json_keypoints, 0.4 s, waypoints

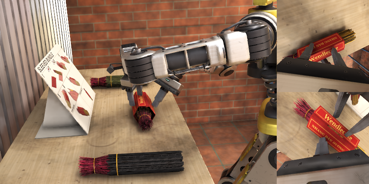R 418 22 52, 41 45 -79, 91 -19 36, 0. L 489 51 81, 6 -28 -96, -4 -96 28, 61. Base. Camera -47 1108 544, 42 -84 -35, -90 -43 -5
{"right": {"points": [368.9, -32.1, 147.0, 409.1, 23.6, 48.1, 427.3, 19.7, 55.4]}, "left": {"points": [482.2, 84.3, 195.7, 487.7, 12.3, 91.8, 490.8, 89.6, 69.5]}, "base": [0.0, 0.0, 0.000]}

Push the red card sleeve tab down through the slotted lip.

{"right": {"points": [369.1, -31.9, 146.8, 409.3, 23.8, 48.0, 427.6, 19.9, 55.2]}, "left": {"points": [479.7, 71.6, 195.0, 485.0, 8.4, 85.5, 488.6, 87.2, 69.7]}, "base": [-0.6, -0.1, 0.000]}
